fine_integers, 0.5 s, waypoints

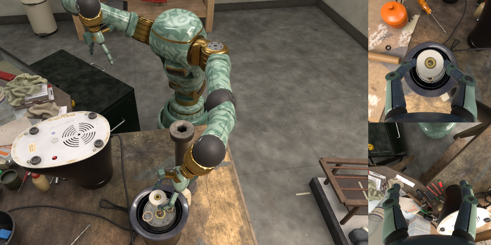R 352 -103 268, 0 0 -100, 0 100 0, 83, tips 0 -50 96, 0 49 97. L 605 355 205, 54 -39 -75, -58 -82 1, 35, tips 0 24 96, 0 -22 96. Camera 819 583 776, -56 -41 -72, -60 80 1
35185,-10268,26821,22,-31401,43,8320,0,-4952,9644,0,4900,9686,60473,35474,20510,26179,-8277,9944,3474,0,2400,9633,0,-2164,9632

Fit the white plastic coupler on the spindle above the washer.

35173,-10263,26830,15,-31401,48,8320,0,-4950,9645,0,4898,9687,60636,35797,16333,26258,-8218,10038,1988,0,1271,9416,0,-552,9220
